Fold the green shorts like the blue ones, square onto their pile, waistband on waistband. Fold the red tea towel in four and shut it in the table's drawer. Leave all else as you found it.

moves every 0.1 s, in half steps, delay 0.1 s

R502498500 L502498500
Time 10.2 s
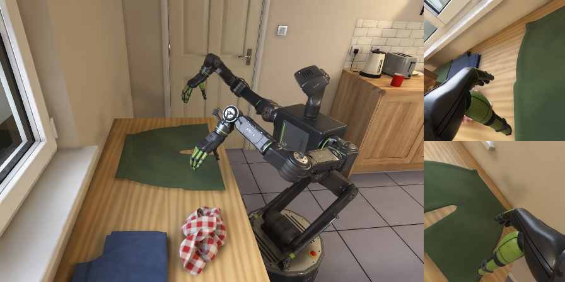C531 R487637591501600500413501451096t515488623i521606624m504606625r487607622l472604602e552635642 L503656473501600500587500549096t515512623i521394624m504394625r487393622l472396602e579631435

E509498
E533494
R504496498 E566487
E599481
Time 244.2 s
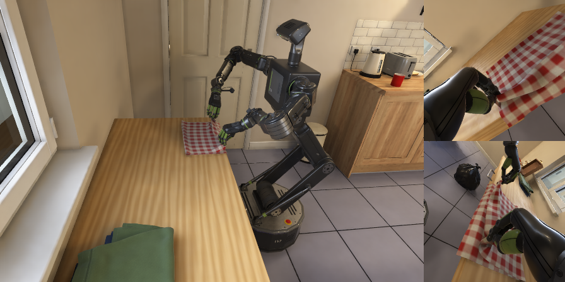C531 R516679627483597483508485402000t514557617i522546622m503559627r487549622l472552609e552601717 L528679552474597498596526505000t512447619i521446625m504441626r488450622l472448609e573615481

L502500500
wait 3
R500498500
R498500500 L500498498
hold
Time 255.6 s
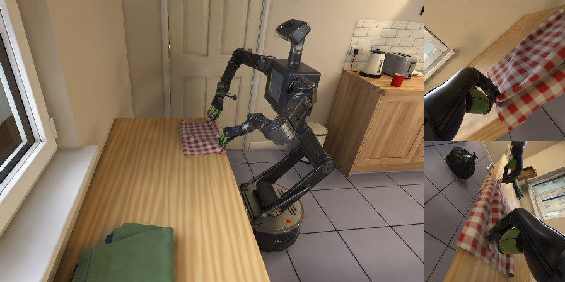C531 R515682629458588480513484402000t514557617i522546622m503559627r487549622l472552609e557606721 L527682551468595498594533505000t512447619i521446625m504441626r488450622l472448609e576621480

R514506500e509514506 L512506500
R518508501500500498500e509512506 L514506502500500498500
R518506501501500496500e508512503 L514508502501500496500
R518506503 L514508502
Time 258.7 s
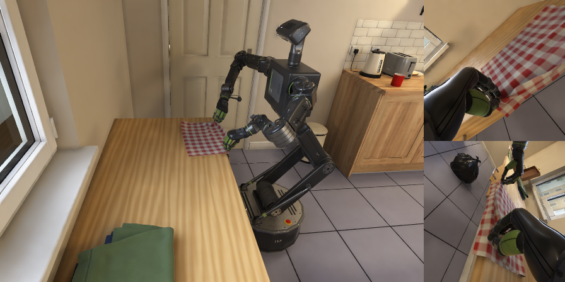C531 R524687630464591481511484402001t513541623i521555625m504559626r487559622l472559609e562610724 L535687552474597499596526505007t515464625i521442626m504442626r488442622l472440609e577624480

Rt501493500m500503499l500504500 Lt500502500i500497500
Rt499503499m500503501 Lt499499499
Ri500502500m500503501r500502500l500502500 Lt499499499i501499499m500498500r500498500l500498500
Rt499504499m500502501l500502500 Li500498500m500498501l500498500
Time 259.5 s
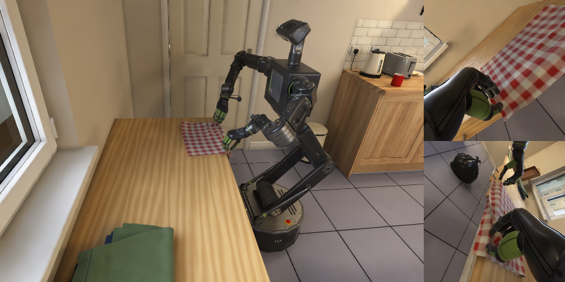C531 R524687630464591481511484402019t515530624i521564625m504564625r487565622l472567609e562610724 L535687552475597499597525505018t515470624i521437625m504436625r488436622l472434609e577624480

R502496498501500496500 L508498501501500494500t500503500i500498500m500498500r500497500
R500498498501500496500t500496500i500504500m500504500r500504500l500504500 L508498499499500492500t500505500i500496500m500496500r500495500l500495500
R500498500501500496500t500497500i500503500m500502500r500502500l500503500 L508498499499500492500t500502500i500498500m500498500r500498500l500498500e494488501
R502498500501500496500t500495500i500505500m500505500r500504500l500505500 L508500499501500492500t500505500i500495500m500495500r500495500l500495500
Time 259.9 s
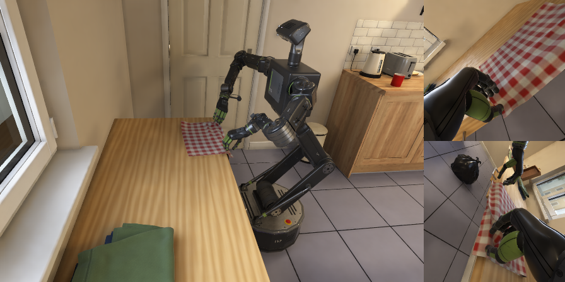C531 R524687630466592481511484402027t515526624i521568625m504568625r487569622l472571609e561609723 L537687552480598499598520505027t515474624i521433625m504433625r487431622l472430609e576622480

R502498498501500496500t500497500i500502500m500502500l500502500 L510500502501500492500t500502500i500498500m500498500r500498500l500498500
R502498498501500496500t500495500i500505500m500505500r500505500l500505500 L510498502499500492500t500506500i500494500m500494500r500495500l500494500
R502496500501500496500 L508498501499500494500m500496500
L506498499501500496500
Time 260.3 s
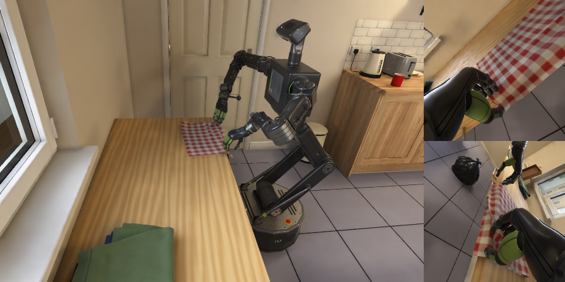C531 R524687630469593481510484402036t515521624i521572625m504572625r487573622l472575609e560609723 L538687552486599499599514505036t515478624i521428625m504428625r487427622l472425609e576621480

R502498500500500498500 Li500499500
R502498498
L502498500
Rt500499500
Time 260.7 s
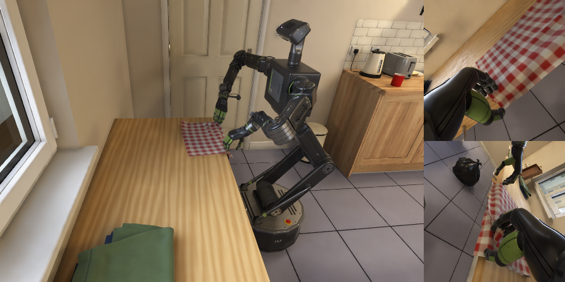C531 R524687630471594482510484402039t515520624i521574625m504574625r487575622l472577609e560609723 L539687552488599500599512505040t515481624i521426625m504426625r487425622l472423609e576621480

R503498505 L502494500
R509498509501500496500i500501500m500501500r500501500 L502488500500502498500
R516500517501500492500 L502480500500504498500
R519500523501500492500t500499500i500501500m500501500r500502500l500501500 L500474498498506498500t500501500i500499500m500499500r500499500l500499500
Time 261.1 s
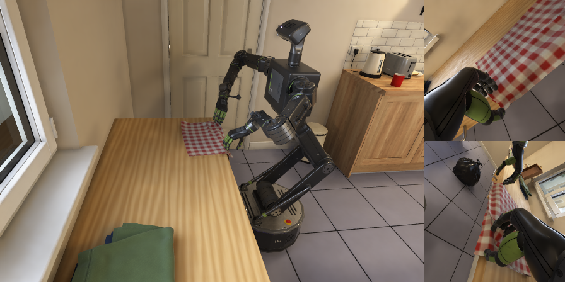C531 R525687631473595482510484402041t515519624i521575625m504575625r487575622l472577609e562609724 L539686552488599500599512504040t515481624i521426625m504426625r487425622l472423609e576619479

R520500526501500492500m500501500 L494472497499510496500
R520500527499500492500t500498500i500501500m500501500l501502500 L488470496501514496500t500502500i500498500m500498500r500498500l500498500
R518500529497498493500m500501500 L489468494500518498500
R516498529i500502500m500501500r500501500l500502500 L491466492498522498500t500502500i500498500m500498500r500498500e525460482
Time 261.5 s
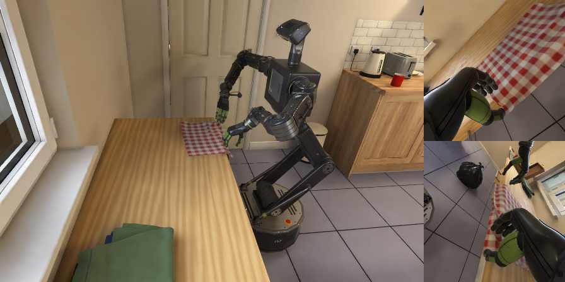C531 R529687637478596482509483402043t515518624i521576625m504576625r487577622l472579609e569609727 L537680552491600501600509496043t515482624i521424625m504424625r487424622l472422609e580613477

R516500529496498497500i500501500m500501500l500501500 L489468492499522496500e523458485
R512500528492498497500t500498500i500502500m500502500r500502500l500501500 L485472492501522496500t500502500m500498500r500498500l500499500
R508500528490498496500i500501500 L479476493500522498500i500499500m500499500
R506498525490496498500i500501500l500501500 L477478492498522498500i500499500m500499500r500498500l500498500
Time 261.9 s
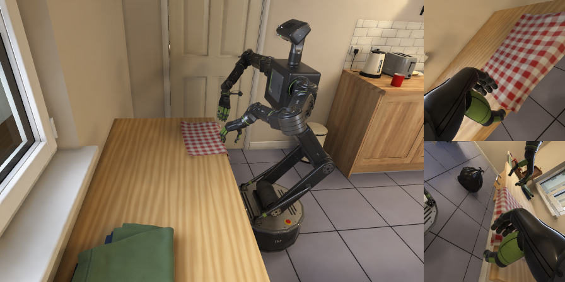C531 R532688644481595477510478403046t514516624i521578625m504578625r487578622l473580609e576609730 L534673550494600501598506479047t515484624i521423625m504422625r487422622l472421609e585605474

R504498525488496500500i500501500m500501500l500501500 L475478492498522498500i500499500
R504498525488496500500t501499500i500502500m500501500r500501500l500502500 L475478492500522498500t500501500i500498500m500499500l500498500
R504498527488496500500m500501500 L475480492500524498500m500499500
R504498525488496498500t500498500m500501500r500502500l500502500 L475480492498522498500t500502500m500498500r500499500
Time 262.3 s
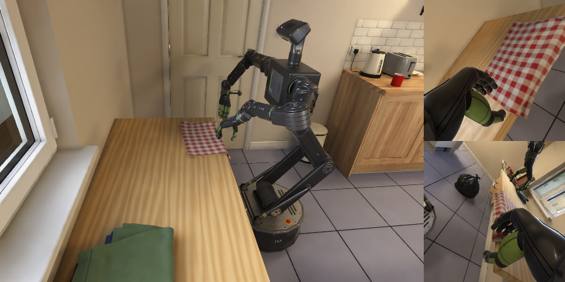C531 R533687649482593468513470406049t515515624i521579625m504579625r487579622l473581609e580609731 L528669549496600502592504462049t515485624i521421625m504421625r487421622l472419610e587600473

R502498523486494500500m500501500l500501500 L473482494498522498500i500499500
R499498518486494502500t500498500i500501500m500502500l500501500 L470484495498522498500i500499500r500498500l501498500
R497500516486496502500 L471486493498522498500i500499500m500499500e486474510
R498500514486496500500t500498500i500502500r501501500l500501500 L471488493498520498500t500502500i500498500m500499500r500498500
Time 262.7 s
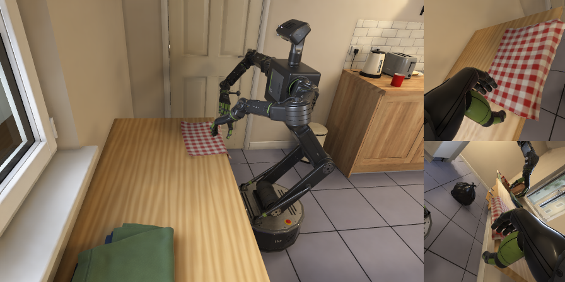C531 R533687654483589457516460410052t515513624i521580625m504580625r487581622l472583609e581609731 L522665548498600501585502447052t515486624i521420625m504420625r487419622l472417610e585595474

R499500516486496500500t500499500m500501500l500501500 L470486495498520498500
R497498516486496502500r500502500l500501500 L470486495500522498500m500499500
R498498514488496502500 L476486496500518500500
R498498510492496501500 L485490496498512500500
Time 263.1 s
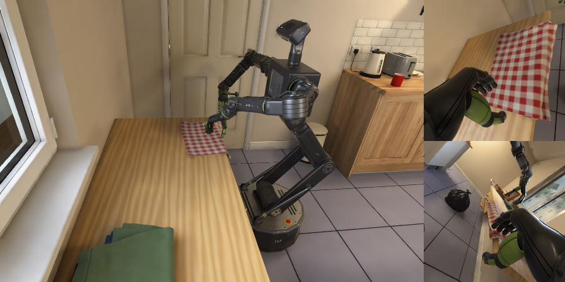C531 R532687657484583447519450416054t515512624i521582625m504581625r488582622l472584609e580610731 L515663547500600501575500434054t514488624i521418625m504419625r487418622l473416610e581592476

R501498504496498501500 L492494497500508500500
R502498500
L502498498500500500500
hold
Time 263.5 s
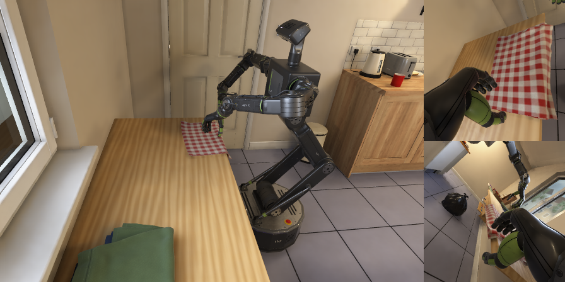C531 R531687658484581444520447417054t515512624i521582625m504582625r487583622l472584609e579610731 L513662546500600500572500431055t514488624i521418625m504418625r487418622l473416610e580592477

hold
R502502498496502501500 L494500515500502500500
R503504494492504501500 L483502532500506500500t501499500i500501500m500501500r500501500
R503508492486506502500 L472502548500508500500e448492534
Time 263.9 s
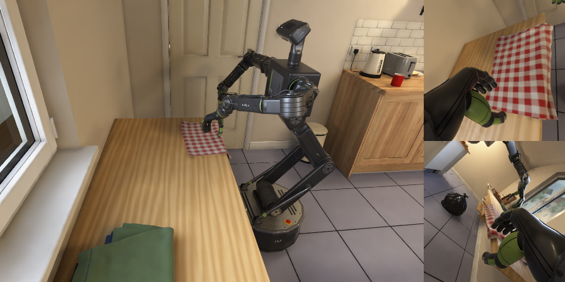C531 R532687657483580443520446418054t515512624i521582625m504582625r487583622l472584609e579611731 L512662549500600500571500430055t514488624i521418625m504418625r487418622l473416610e576592479

R501508492481508503500 L466502559500510500500t501498500l500501500e440490543
R501510492481508503500 L463504565500512502500t500499500e438498549
R504510490481508505500 L461504567500512502500t500499500i500501500r500501500e441504549
R504510490481508505500 L462502563502510500500m500501500e445506552
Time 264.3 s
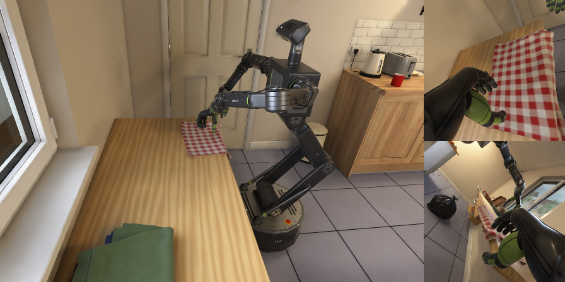C531 R531689655479572433516435425054t515512624i521582625m504582625r487583622l472584609e575614729 L504663562500600500565499424053t515487624i521419625m504419625r487419622l473417610e563591490

R506510491481508503500 L464502563502510500500r500501500l500501500
R504508488481508503500 L463502565500510502500t500494500i500503500m500502500
R504508486481508503500 L463506567500512502500t500499500i500501500m500501500r500502500l500502500
R503508484481508505500 L465512565499512504500t500493500i500504500m500502500
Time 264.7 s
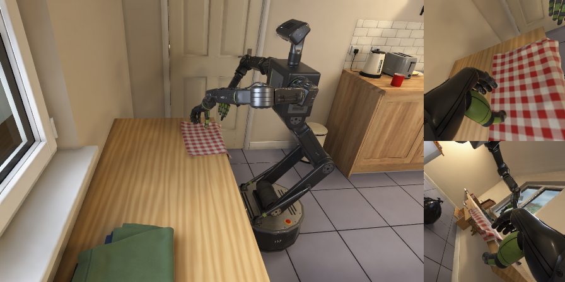C531 R532691653473560425514425435054t515512624i521582625m504582625r487583622l472584609e572619727 L495664577500600499559499419048t515484624i521421625m504421625r487420622l473418610e552595502

R501506480485508506500 L467516566499510508500t500499500i500501500m500501500
R501504478487508506500 L470518564499510508500t500501500m500501500e466518561
R501504478487506506500 L470518562499512508500t500502500i500501500m500501500r500501500l500501500e470520562
R501506480485506506500 L468518562499512508500i500501500e471520568
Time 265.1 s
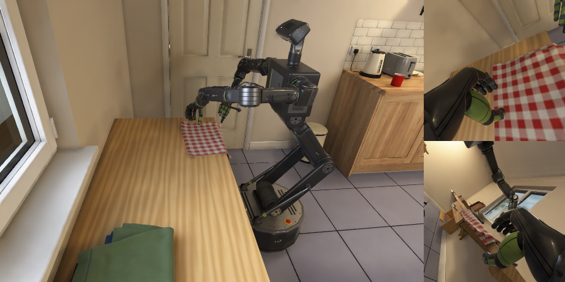C531 R531693649466550420513419443054t515512624i521582625m504582625r487583622l472584609e569624725 L487668591497600498551500414045t515483624i521423625m504422625r487421622l473419610e544599516

R501506478485508504500 L468520564499510508500r500502500l500502500e475528569
R500506478487508504500 L468518564496510510500t500494500i500502500m500502500
R500506478487506506500 L469518566496510510500t500499500i500501500m500501500r500502500l500502500
R498504473487506506500 L470520564499510508500t500493499i500504499m500502499
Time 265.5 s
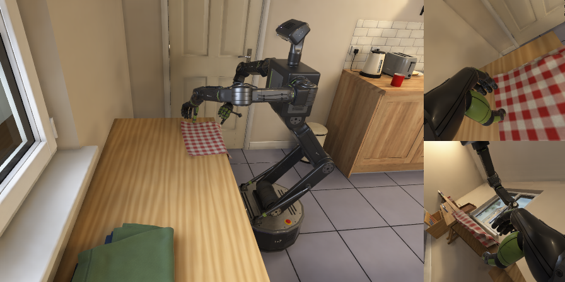C531 R531694644460540417513413452054t515512624i521582625m504582625r487583622l472584609e566631721 L479673606491600497544501410042t515481624i521424625m504424625r487423622l473421610e539606532

R493504467489506504500 L470522564499510506500t499500500i500501500m500501500r500502500
R483500455 L470528562497510506500t500501500m500501500l500501500e502556591
R474500445 L472532558495508503500t500502500m500499500e510560605
R476498450 L481530544496504501500m500501500
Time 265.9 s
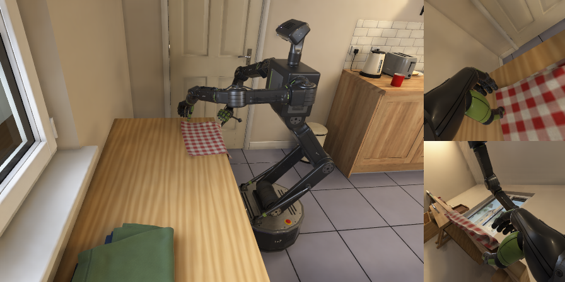C531 R528695636456533416514411457054t515512624i521582625m504582625r487583622l472584609e562636717 L471679620487599495537500407040t515480624i521426625m504425625r487425622l473423609e539618552

R483498465 L489520531498504502500t500501500
R493496481 L496508515
L502500502500500502500
hold
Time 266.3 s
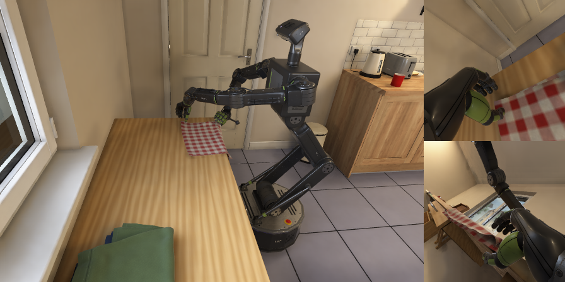C531 R524695630457533416514411457054t515512624i521582625m504582625r487583622l472584609e560638715 L469683626487599494534499406040t515481624i521426625m504426625r487425622l473423609e541621562

hold
hold
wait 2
L504496499
hold
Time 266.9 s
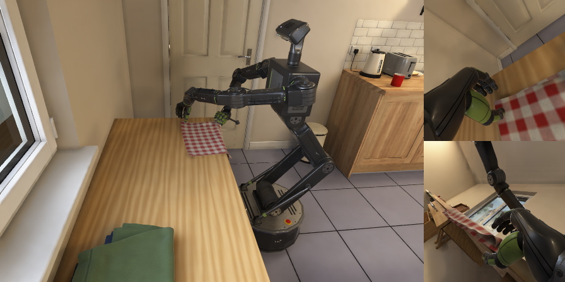C531 R524695630456533416514411457054t515512624i521582625m504582625r487583622l472584609e560638715 L469683626486599494535499406040t515481624i521426625m504426625r487425622l473423609e541620562

hold
R504494499t500502500i500499500r500498500l500499500 L504500499
R504492499t500501500r500497500l500497500 L504504499
R504490499t501508500i500496500m500498500 L502506498
R506490501t500504500i500496500m500495500r500496500l500497500 L502506498
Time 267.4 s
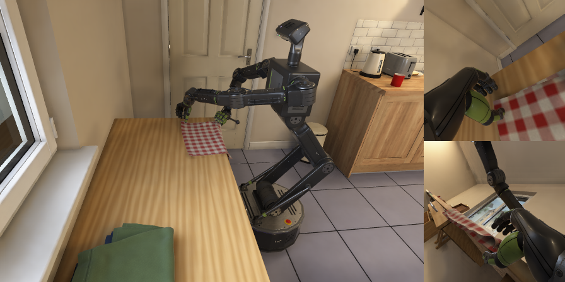C531 R525694630456534416514411457051t515514624i521580625m504581625r487580622l472582609e561637715 L469684626487599494535499406040t515481624i521426625m504426625r487425622l473423609e541621562

R504490501t501512499i500494500m500497500l500498500 L502506498
R502492498t500501500i500496500m500496500r500496500l500496500 L502506498
R504492499t500506500i500496500r500494500l500494500 L504506499
R504492499t501515497i500491499m500494499r500494500l500494500 L504506499
